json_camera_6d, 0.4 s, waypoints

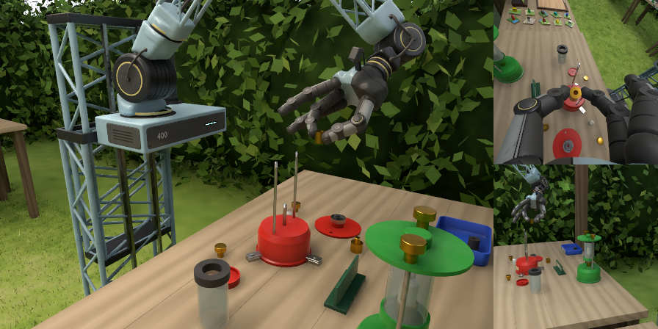R 158 -70 719, -67 71 -22, -62 -38 69, 15, tips 0 -21 175, 30 95 176, 0 17 177, -30 95 176. Camera 426, 0 -95 -31
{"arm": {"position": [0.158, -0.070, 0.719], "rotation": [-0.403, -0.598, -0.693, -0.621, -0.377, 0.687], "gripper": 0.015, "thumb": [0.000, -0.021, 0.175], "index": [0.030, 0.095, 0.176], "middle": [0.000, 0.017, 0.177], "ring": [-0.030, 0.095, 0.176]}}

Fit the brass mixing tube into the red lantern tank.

{"arm": {"position": [0.095, -0.002, 0.721], "rotation": [-0.467, -0.615, -0.635, -0.499, -0.410, 0.764], "gripper": 0.001, "thumb": [0.000, -0.013, 0.173], "index": [0.030, 0.095, 0.176], "middle": [0.000, 0.004, 0.172], "ring": [-0.030, 0.094, 0.176]}}
